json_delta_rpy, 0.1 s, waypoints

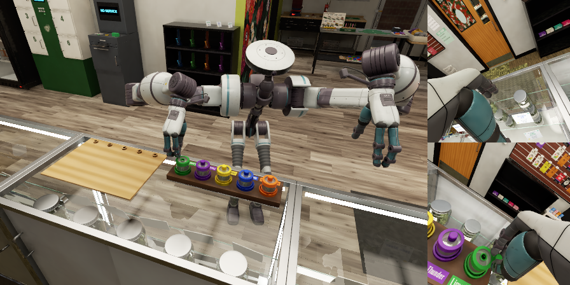R 652 -427 116, 3 -2 -100, 94 -33 4, 8, tips 21 41 153, 34 67 155, 9 71 155. L 832 172 264, 0 0 -100, -100 0 0, 119, tips 21 14 152, 30 -130 154, 6 -130 154. Base. Camera 1462 -301 678, -84 2 -54, 1 100 2

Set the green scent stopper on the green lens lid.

{"right": {"position": {"x": 6.2, "y": 17.9, "z": -2.0}, "rotation": {"roll": 0.0, "pitch": 0.1, "yaw": -0.2}, "grip": 0.00, "thumb": {"thumb_x": 1.8, "thumb_y": 10.7, "thumb_z": -2.9}, "index": {"index_x": -0.8, "index_y": -5.9, "index_z": -1.9}, "middle": {"middle_x": -0.6, "middle_y": -4.7, "middle_z": -2.0}}, "left": {"position": {"x": 0.9, "y": 0.0, "z": -0.1}}, "base": {"forward": -0.4, "left": 0.1, "turn_left": 0.0}}
